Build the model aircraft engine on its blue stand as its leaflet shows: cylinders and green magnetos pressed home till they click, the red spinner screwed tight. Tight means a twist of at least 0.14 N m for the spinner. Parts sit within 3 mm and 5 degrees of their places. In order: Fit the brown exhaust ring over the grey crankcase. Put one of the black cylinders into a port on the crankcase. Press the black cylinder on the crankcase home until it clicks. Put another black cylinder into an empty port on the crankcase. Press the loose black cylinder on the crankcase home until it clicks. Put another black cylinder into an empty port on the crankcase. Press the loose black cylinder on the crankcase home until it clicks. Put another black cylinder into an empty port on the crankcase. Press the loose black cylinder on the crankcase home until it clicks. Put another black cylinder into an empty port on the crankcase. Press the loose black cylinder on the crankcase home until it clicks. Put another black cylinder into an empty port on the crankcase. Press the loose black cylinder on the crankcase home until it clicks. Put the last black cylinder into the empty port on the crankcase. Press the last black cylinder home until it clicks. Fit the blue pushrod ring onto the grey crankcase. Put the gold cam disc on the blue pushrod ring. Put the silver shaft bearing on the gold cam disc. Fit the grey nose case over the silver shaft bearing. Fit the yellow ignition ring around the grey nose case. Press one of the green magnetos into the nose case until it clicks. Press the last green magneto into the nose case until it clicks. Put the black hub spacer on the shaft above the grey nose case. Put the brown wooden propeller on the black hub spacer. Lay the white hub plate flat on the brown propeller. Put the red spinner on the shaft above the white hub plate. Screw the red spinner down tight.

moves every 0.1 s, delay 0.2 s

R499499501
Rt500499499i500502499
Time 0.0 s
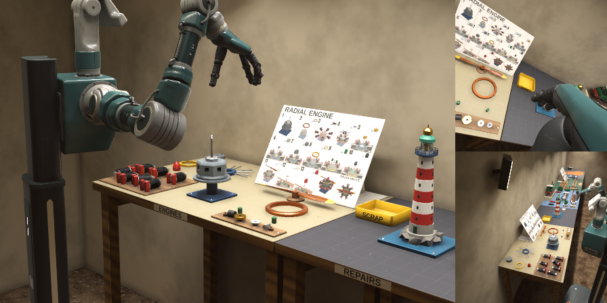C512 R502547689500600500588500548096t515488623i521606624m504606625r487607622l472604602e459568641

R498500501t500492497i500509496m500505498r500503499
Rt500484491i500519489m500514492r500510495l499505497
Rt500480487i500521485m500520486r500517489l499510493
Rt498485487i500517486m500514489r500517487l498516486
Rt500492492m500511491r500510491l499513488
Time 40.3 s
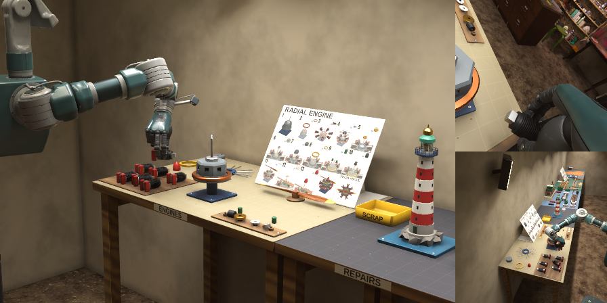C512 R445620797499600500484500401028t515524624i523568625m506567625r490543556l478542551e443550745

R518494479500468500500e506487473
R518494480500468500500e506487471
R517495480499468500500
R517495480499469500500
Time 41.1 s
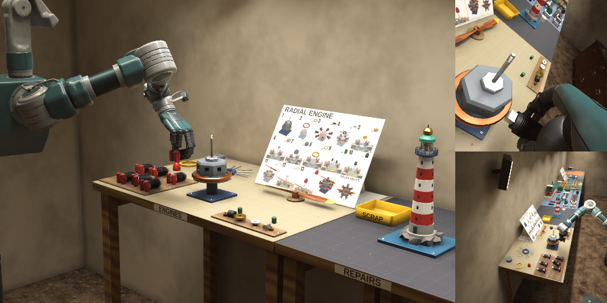C512 R463616778500600500575500434028t515524624i523568625m506567625r490543556l478542551e448537719

R521494483500469500500
R522494484500468500500
R523493485500468500500
R527493487500468500500
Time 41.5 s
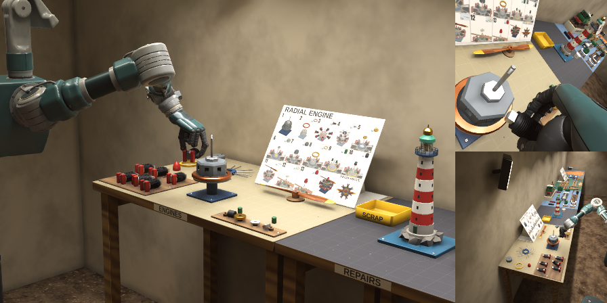C512 R472613770499600499597501476028t515524624i523568625m506567625r490543556l478542551e448538698

R531493490500468500500
R535497495500469500500e495511474
R539506501501472500500e500511490
R534519505501479500500
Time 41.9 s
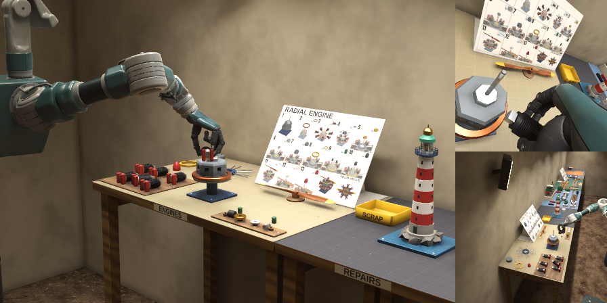C512 R484610765500600499597500523028t515524624i523568625m506567625r490543556l478542551e446542679

R521532504500488500500
R508535502500494500500
R501529501
R499518501e504514502
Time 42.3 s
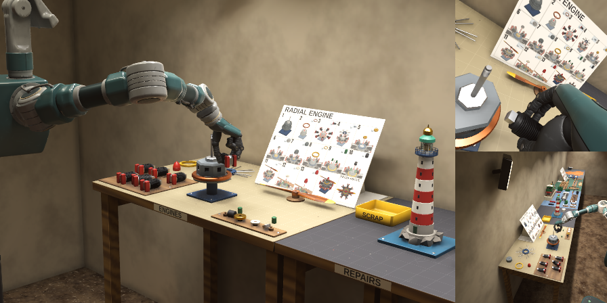C512 R498618766500600499585500552028t515524624i523568625m506567625r490543556l478542551e447548678

R498508501
hold
hold
hold
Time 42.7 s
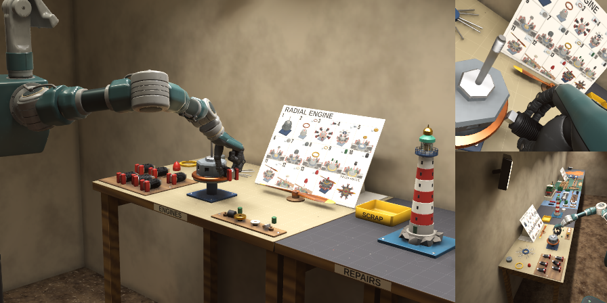C512 R499626766500600499584500554028t515524624i523568625m506567625r490543556l478542551e448553679

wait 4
R497499505500498500500
R495500509500497500500
R494500511
R494500510
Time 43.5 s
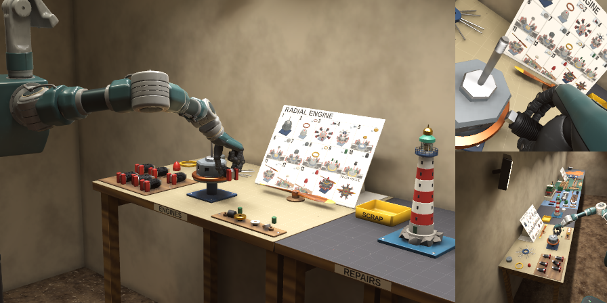C512 R499627767500600499583500555028t515524624i523568625m506567625r490543556l478542551e449553679

R493499509
R493499508
hold
R498499502
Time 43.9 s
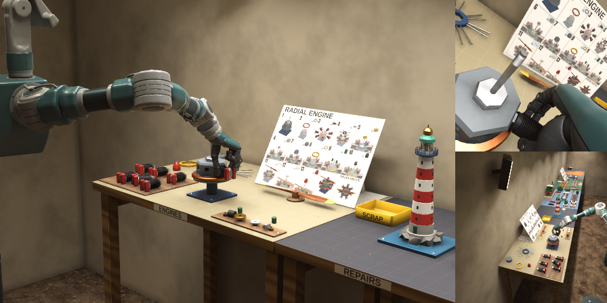C512 R496627771500600500583500556028t515524624i523568625m506567625r490543556l478542551e449553682

R498499501
hold
Rt501515496i499493498m500492497
Rt500505499i500498500m500497499
Rt500499500i500501500m500501500
Rt500499500i500501500m500501500
Rt500499500i500502500m500502500
Rt500498500i500502500m500502500
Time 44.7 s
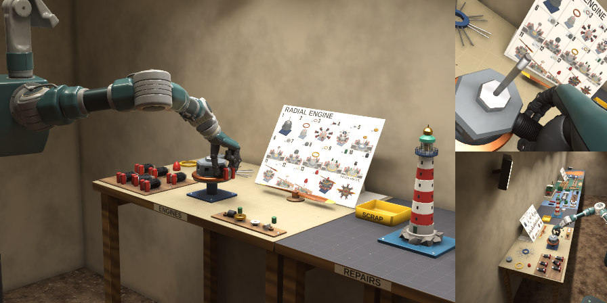C512 R496627772500600499583500556031t514523624i523569625m506569626r490543556l478542551e450553683

Rt501495500i500505500m500507500r500499501l500499501
Rt501494500i500506500m500507500r500499502l500500503
Ri500505500r500498506l500499504
Rt500498500r500499504l501498506
